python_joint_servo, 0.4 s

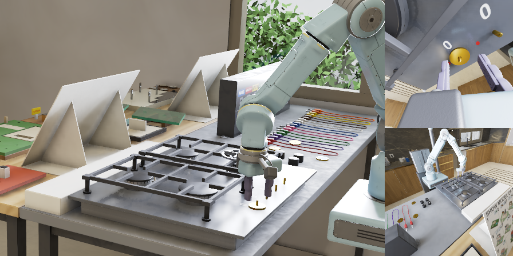R joints -72 35 -28 117 17 40 44, 345 342 81, 1 -1 -100, -50 -87 1, 50. Torso joints 517. Base. Camera -160 1706 585, 43 -87 -23, -89 -45 5
arm.servo_j([-1.255, 0.610, -0.494, 2.049, 0.301, 0.695, 0.771])
arm.gripper.move(0.050)
torso.move(0.517)
base.move(0.000, 0.000, 0.000)

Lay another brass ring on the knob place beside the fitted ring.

arm.servo_j([-1.173, 0.430, -0.559, 2.214, 0.206, 0.689, 0.673])
